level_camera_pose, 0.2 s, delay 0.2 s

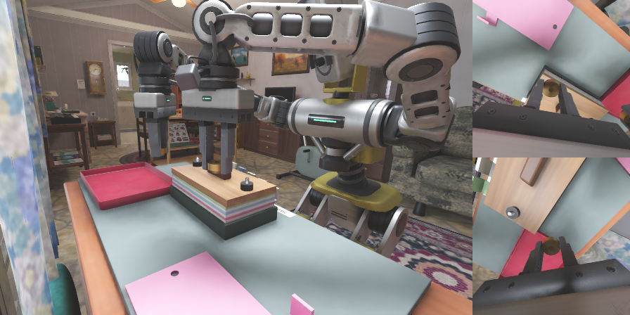R -168 115 524, 1 100 0, -8 0 -100, 31. L -30 109 389, 0 100 0, -83 0 56, 29. Base. Camera 255, 1 24 97, 100 -2 0
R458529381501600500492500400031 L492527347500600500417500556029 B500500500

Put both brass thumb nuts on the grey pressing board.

R456543379501600500427500432000 L487529343500600500483500598000
